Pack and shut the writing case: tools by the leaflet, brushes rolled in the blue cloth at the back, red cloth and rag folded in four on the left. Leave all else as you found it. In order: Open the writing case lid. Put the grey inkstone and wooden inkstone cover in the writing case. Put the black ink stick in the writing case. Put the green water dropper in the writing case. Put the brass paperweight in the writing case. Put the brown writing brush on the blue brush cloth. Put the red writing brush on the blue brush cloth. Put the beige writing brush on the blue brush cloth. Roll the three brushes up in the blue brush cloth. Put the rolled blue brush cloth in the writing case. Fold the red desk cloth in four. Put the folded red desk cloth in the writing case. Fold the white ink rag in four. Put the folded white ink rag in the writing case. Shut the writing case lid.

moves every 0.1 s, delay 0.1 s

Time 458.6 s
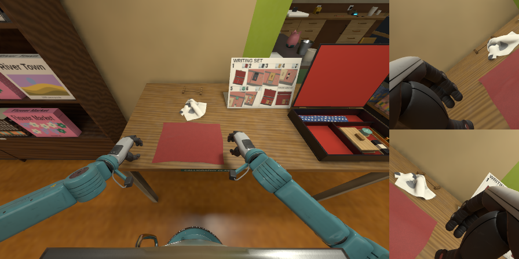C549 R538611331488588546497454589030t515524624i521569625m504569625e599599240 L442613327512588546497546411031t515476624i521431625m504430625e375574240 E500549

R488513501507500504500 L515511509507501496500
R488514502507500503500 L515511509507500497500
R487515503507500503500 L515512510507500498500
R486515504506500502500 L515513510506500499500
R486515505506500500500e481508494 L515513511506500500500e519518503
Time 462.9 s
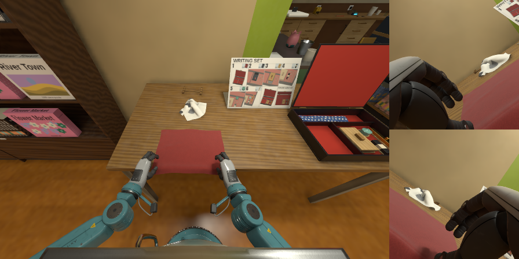C549 R526628317483574565500434575032t514521625i521569625m504569625e579605211 L457628318518574565499566425031t515476624i521431625m504430625e393594222 E500549

R501501485t501502500 L501500485
R500501485501500500500 L501501485
R500504487 L501504486501500500500
R500509489501500500500 L500509489
R500511492501500500500 L500510492501500500500
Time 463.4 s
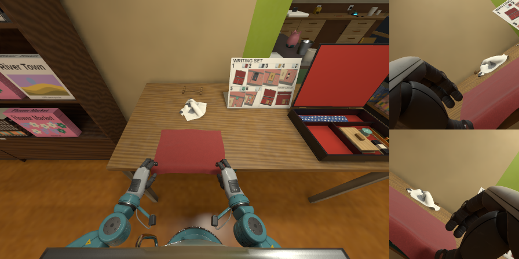C549 R526629310483573566500433574030t515524624i521569625m504569625e579603203 L457629310518573566499567426030t515476624i521431625m504430625e393593216 E500549

R500509495501500500500 L500509495501500500500
R500506498 L501506497
hold
hold
hold
R501500499502500500500t500497500i500503500m500503500 L499501500502500500500t500502500i500498500m500498500
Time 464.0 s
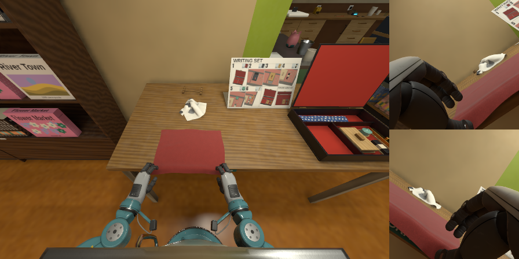C549 R526632308483572567500432573030t515524625i521569625m504569625e577602201 L457632308518572567499568427030t515476624i521431625m504430625e394593214 E500549

R502501499504500500500 L500501500504500500500
R502503498505500500500t500498500 L500502499505500500500i500498500m500498500
R501503498506500500500 L500503498506500500500
R501504499507501500500 L500504498507500500500
R501504499508500500500 L500504499508500500500
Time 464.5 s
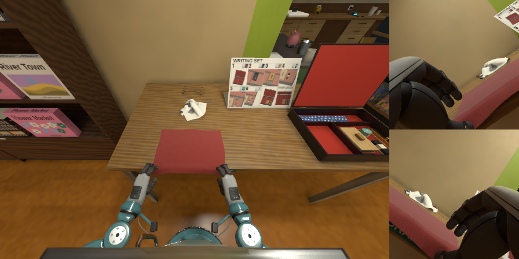C549 R526633307483567572500427568035t515522625i521572625m504572625e579602201 L457633308518567572499573432034t515478625i521428626m504428625e395594214 E500549

R501504499508500500500 L500504499508500500500
R501503499508500500500 L500503499508500500500
R500504499508500500500 L500504499508500500500
R500504499508500500500 L500504500508500500500
R501505499507500500500 L500505500507500500500
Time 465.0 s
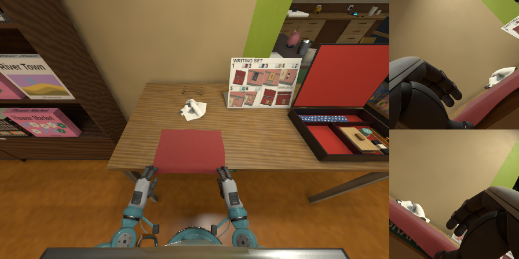C549 R527635307484556581501418557035t515522625i521572625m504572625e584603207 L457635308518556581499582443034t515478625i521428626m504428625e397596215 E500549

R501505499507500500500 L500505500507500500500
R500505500508500500500 L500505500508500500500
R499505501508500500500 L500505500508500500500
R500505502508500500500 L500506501508500500500
R500506502507500500500 L500506502508500500500
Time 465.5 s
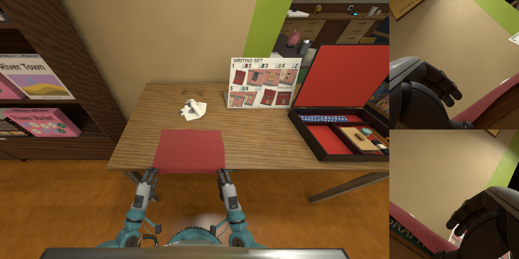C549 R527637307483544588501410544035t515522625i521572625m504572625e584604213 L457637308518544588499590456034t515478625i521428626m504428625e400598219 E500549

R500506503507500500500 L500505503507500500500
R499505504507500500500 L500505504507500500500
R499503508506500499500 L499504508506500500500
R500502512505500500500 L500502513505500500500
R500499513503500500500 L500499513
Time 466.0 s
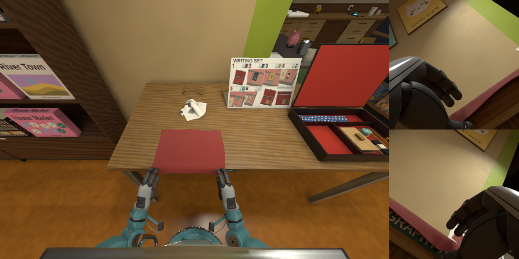C549 R527639310484532593500405532035t515522625i521572625m504572625e581607220 L457639310518531593499595468034t515478625i521428626m504428625e405602224 E500549

R500496511 L500496511501500500500
R500493506e499500499 L499493506
R500492502500500500500 L500492502
R500495500 L500494500
hold
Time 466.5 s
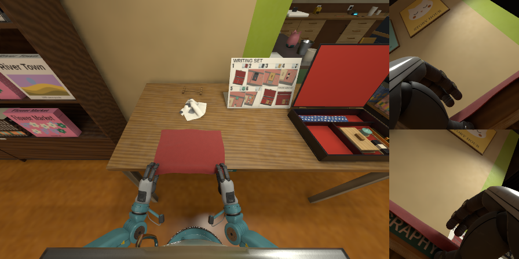C549 R527636314483529594500404530035t515522625i521572625m504572625e580607222 L457637315518529594500596471035t515478625i521428626m504428625e405602227 E500549

R500500500
hold
hold
R500500499 L500499500
R500499497
R500498496 L500498500
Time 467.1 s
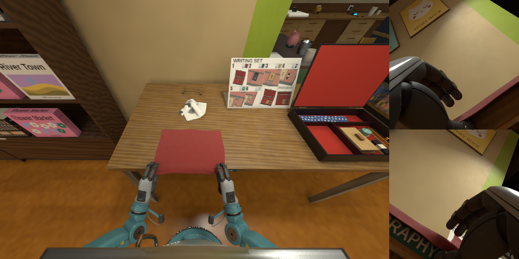C549 R527636314483529594500404530035t515522625i521572625m504572625e581607222 L457636315518529594500596471035t515478625i521428626m504428625e404602226 E500549

R501497495 L500497499
R501496495 L500496499
R500495496 L500496500
R500495498 L500496500
R500494500 L500496500
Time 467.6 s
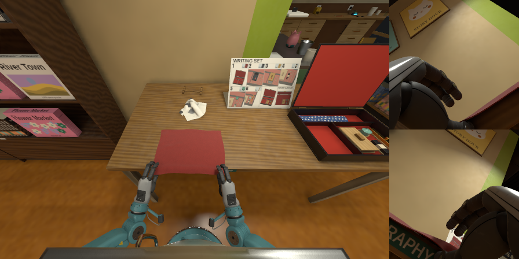C549 R527634311483529594500404530035t515522625i521572625m504572625e582606220 L457634315518529594499596471035t515478625i521428626m504428625e404602226 E500549

R500494501 L500497500
R500495502 L499497500
R500497503 L500497500
R500499505 L500497500
R499499505 L500497500
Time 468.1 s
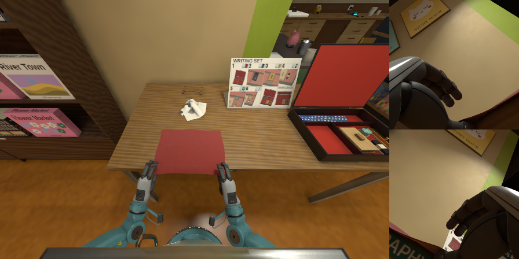C549 R527631312483529594500404530035t515522625i521572625m504572625e583606219 L457632315518529594500596471035t515478625i521428626m504428625e403601225 E500549

R499500504 L500498501
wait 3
L500500500
Rt500506500i500496500m500495500 Lt500494500i500505500m500505500
hold
Rt500506500i500496500m500495500 Lt500494500i500506500m500505500
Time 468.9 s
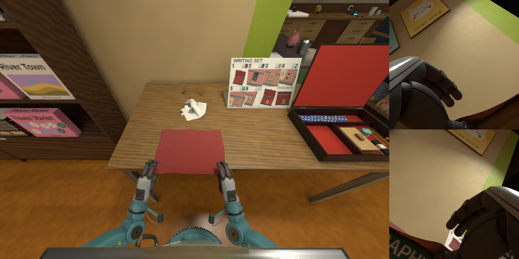C549 R527631314483529594500404529033t515523625i521571625m504571625e583606220 L457632315518529594500596471033t515478625i521429626m504429625e402601225 E500549

Rt500505500i500496500m500495500 Lt500494500i500506500m500505500
Rt500505500i500496500m500495500 Lt500494500i500506500m500505500
Rt500504500i500496500m500495500 Lt500493499i500506500m500505500
Rt500505500i500496500m500495500 Lt500491499i500506500m500505500
Rt500505500i500496500m500495500 Li500506500m500505500
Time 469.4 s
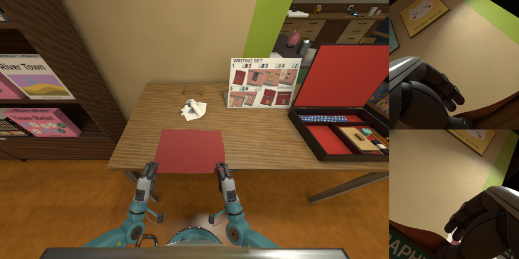C549 R527631314483529594500404529017t515531625i521564625m504563625e583606220 L457632314518529594499595470020t515473625i521439626m504438625e402601225 E500549

Rt500505500i500496500m500495500 Lt500492499i500506500m500505500
Rt500505500i500495500m500494500 Lt500492499i500506500m500506500
Rt500505500i500495500m500494500 Lt500491499i500507499m500506499
Rt500505500i500495500m500494500 Lt500494500i500507499m500506500
Rt500505500i500495500m500494500 Lt500495500i500506499m500505500
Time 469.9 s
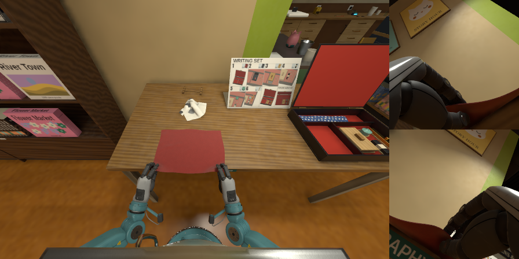C549 R527631314483529594500404530003t515538625i521558625m504554626e583606220 L457631315518529594500596471002t515464624i521448626m504446625e402601225 E500549

Rt500506500i500495500m500494500 Lt500494500m500505500
Ri500494499m500495499 Lt500492499m500505499
Ri500493499 Li499504499m500502499
Rt499503498i499493498 Lt501488496i499507497m500504498
Rt499507498i499496499 Lt502484494i498510496m500505497
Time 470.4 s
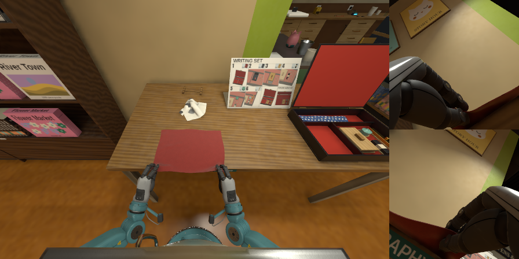C549 R527631314483529594500404529000t516540626i522554626m504549626e583606220 L457631315518529594500596471000t514463626i522450626m504450626e402601225 E500549

Rt500513497i499495498m501496498
Rt501518495i499493497m501495498
Rt501519494i499491496m501494497 Lt502484495
hold
hold
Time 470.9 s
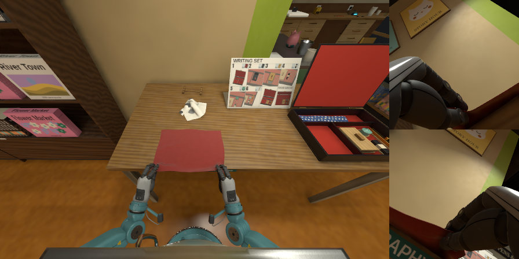C549 R527631314483529594500404529000t516542626i522554626m504549627e583606220 L457631315518529594500596471000t514462625i521450625m503451626e402601225 E500549

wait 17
R501496502497500500500 L500496502497500500500
R501491504494500500500 L500491503494500500500
R501487505492500500500 L500487504492500500500
R501486506490500500500 L500486506490499500500
R501485508489500500500e496498483 L500485508489500500500e494495489
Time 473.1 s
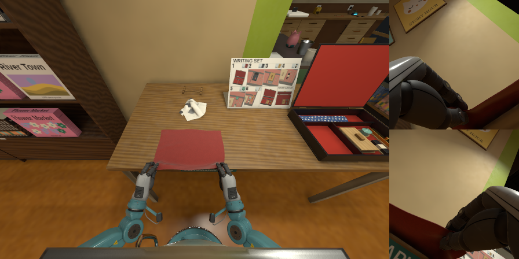C549 R527629315483536592500407537000t516542626i522554626m504549627e584605218 L457629316518536592499593464000t514462625i521450625m503451626e400599224 E500549

R501484509488500500500e490499481 L500484509488500500500e496496490
R501484510488500500500 L500484510488500500500
R500485511488500500500 L500485511488500500500
R501487511489500500500e470502485 L500486511489500500500
R501487511490501500500e481503497 L500487510489500500500
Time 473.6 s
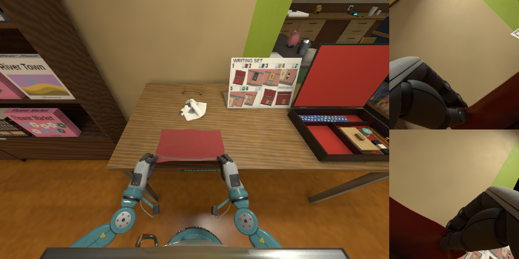C549 R527621320483555582500417556000t516543626i522554626m504549627e577605208 L457621321518555582499583444000t514462625i521450626m503451626e397597219 E500549

R501486513490501500500e502504514 L500488512489500500500
R501487515488500500500e520505530 L501487515489500500500
R500489515487499500500 L501488516488500500500
R500491515487499500500 L501490515487500500500
R500493515487500500500 L500492515487500500500
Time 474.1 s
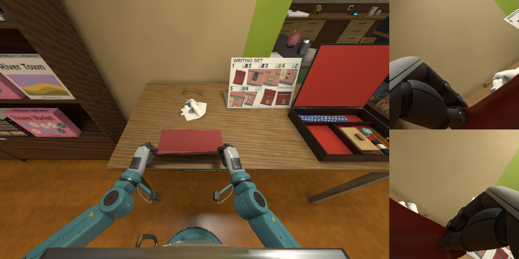C549 R528615326483570569501430571000t516543626i522554626m504549627e579607217 L458615327518570569500570429000t514462625i521450626m503451626e395596227 E500549

R500495515487500500500 L501495516487500500500
R500496516487500500500 L501497517487500500500
R500496517487500500500 L501497516487500500500
R500497517487500500500 L500497516487500500500
R501497517488500500500 L500497517487500500500
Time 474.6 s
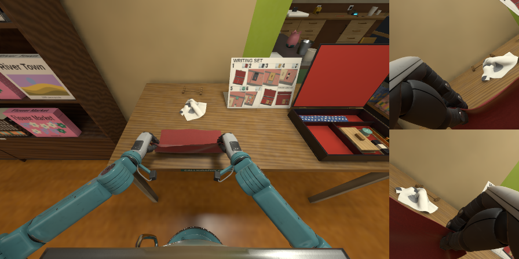C549 R528612334483584551501448586000t516543626i522554626m504549627e583607237 L458612335518584551499552414000t514462625i521450626m503451626e392593244 E500549

R501498517488500500500 L501498517488500500500
R501498516489500500500e499493531 L501498516489500500500
R500498513491500501500 L501498513491500500500
R500499510493500500500 L501499510493500500500
R500499506496500500500 L500500506496500500500
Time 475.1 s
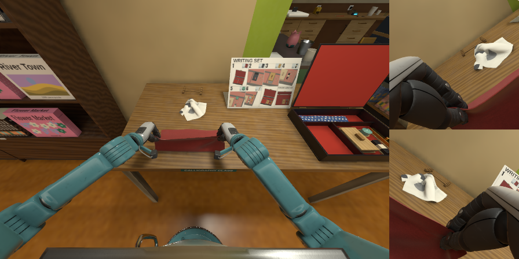C549 R528612342483593533501467594000t516543626i522554626m504549627e582604253 L458612342517593532499533406000t514461625i521450626m503451626e394590258 E500549

R500499503498500500500
hold
hold
L500500500
hold
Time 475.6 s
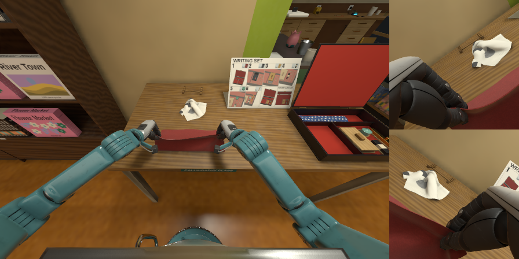C549 R528611343483594529501471596000t516543626i522554626m504549627e581604256 L458612344517594529499530404000t514461625i521450626m503451626e394589260 E500549

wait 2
R501502504498500500500 L500501504497500500500
R501503508496500500500 L500502508495500500500
R501504512494500500500 L500504512494500500500
R501504513492500500500 L501505513492500500500
R501505514491500500500 L501505514491500500500
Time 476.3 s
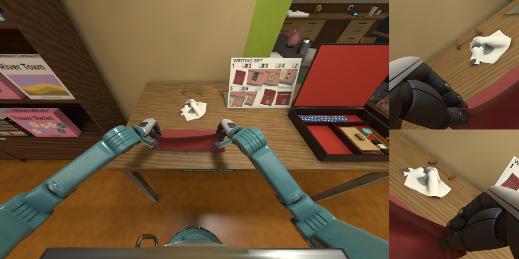C549 R529613346483596524501476597000t516543626i522554626m504549627e580603260 L458613347517596523499524403000t514461625i521450626m503451626e396588264 E500549

R500506515491500500500 L500506515491500500500
R501508516491500500500 L500507516491500500500
R501508516490500501500 L500508516491500500500
R502508515490500500500 L500508515491500500500
R502508514491500500500 L501508515490500500500
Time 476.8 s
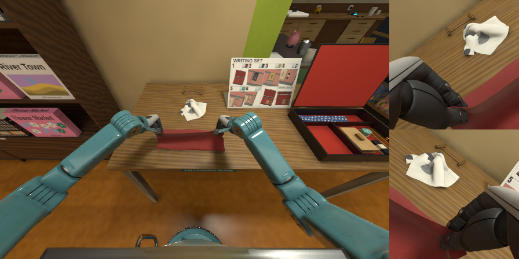C549 R529617353483598507501493600000t516543626i522554626m504549627e576598270 L459617354517598507499507400000t514461625i521450626m503451626e401586273 E500549

R501509514491500500500 L500509514490500500500
R501510514491500500500 L501510514491500500500
R501511514491500500500e497485519 L500511514491500500500
R501512513491500500500e500482521 L500511514491500501500
R502512514490500500500e496483520 L501512513491500501500
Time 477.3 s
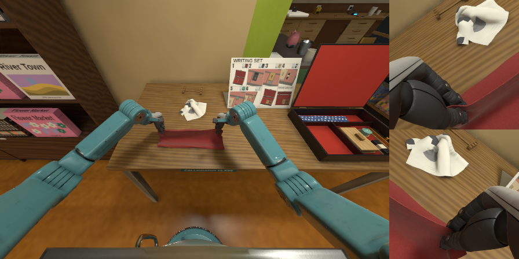C549 R529622360483598490501510599000t516543626i522554626m504549627e573592280 L459622361517598489499489401000t514461625i521449626m503450626e409583282 E500549

R502513513491500500500e490485518 L501513513491500500500
R501512512492500500500 L500512512491500500500
R501511510493500500500 L500510511493500500500
R501509508494500500500 L501509508494499500500
R501507506495500500500 L501508506496499500500
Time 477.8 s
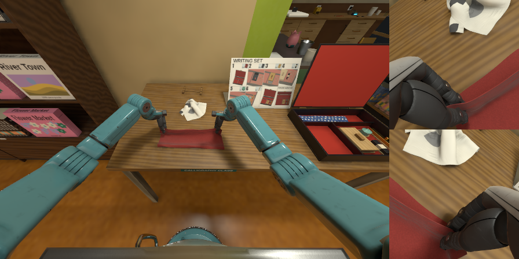C549 R530628366483595474501527596000t516543626i522554626m504549627e568584289 L460628367517595473499473404000t514461625i521449626m503450626e418578291 E500549

L500504503498500500500
hold
R500500500
hold
hold
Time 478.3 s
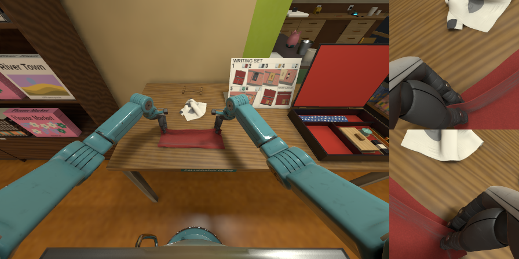C549 R530630367483594470501531595000t516543626i522554626m504549627e566581291 L460630368517594470499469405000t514461625i521449626m503450626e422577293 E500549

R500501501 L500502500499500500500
R500503503499500500500 L500503501
R500504504498500500500 L500503501499500500500
R500503504498500500500 L499503501498500501500
R500503503 L500504501
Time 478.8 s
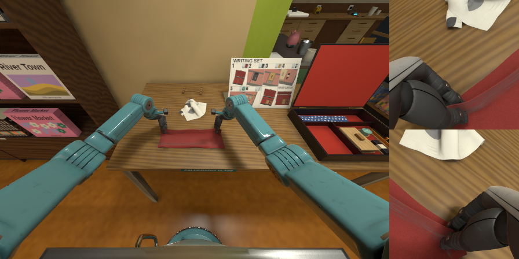C549 R530631369483593468500533595000t516543626i522554626m504549627e565580292 L460631368517593468499468405000t514461625i521449626m503450626e422576293 E500549

R500503503499500500500 L500504500498500500500
R500502502
L500500500
hold
L500500500
Rt500515495
Rt500509497i499494498m500499498 Lt502491497i500506498m501501499
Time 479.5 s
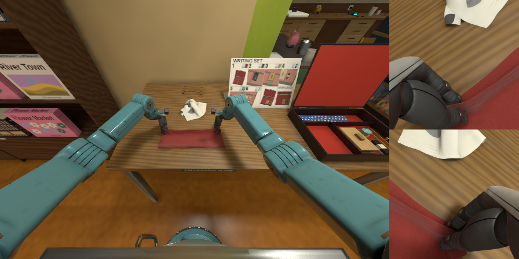C549 R530632369483593467500534594000t516543626i522554626m504549627e563578294 L460632368517593466499466406000t514461625i521449626m503450626e424575294 E500549

Rt499497499i499502499m500507499 Lt502501499i500495500m501492500
Rt499488499i499509500m500512499 Lt501508499i500487501m501487500
Rt499487499i500508499m500513500 Lt501509499i499490499m500488499
Ri500507499m500509500 Li500489499
Li500495499
